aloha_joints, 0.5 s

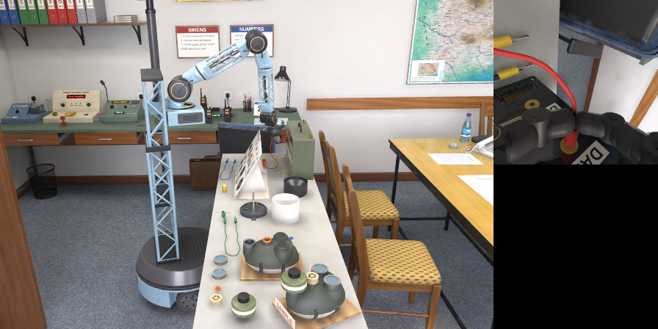R joints 12 55 10 121 -58 -40 -21, 703 132 156, 47 59 -66, 12 70 71, 0, tips 0 -13 160, 30 94 176, 0 8 161, -30 95 176. Torso joints 700. Camera -158 -2461 1024, 22 90 -36, 97 -24 -2
[0.208, 0.963, 0.166, 2.104, -1.010, -0.695, -0.358, 0.00, 0.000, -0.013, 0.160, 0.030, 0.094, 0.176, 0.000, 0.008, 0.161, -0.030, 0.095, 0.176, 0.700]

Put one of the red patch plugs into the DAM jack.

[0.216, 0.971, 0.170, 2.062, -1.035, -0.676, -0.325, 0.00, 0.000, 0.009, 0.144, 0.030, 0.094, 0.176, 0.000, -0.023, 0.137, -0.030, 0.095, 0.176, 0.700]
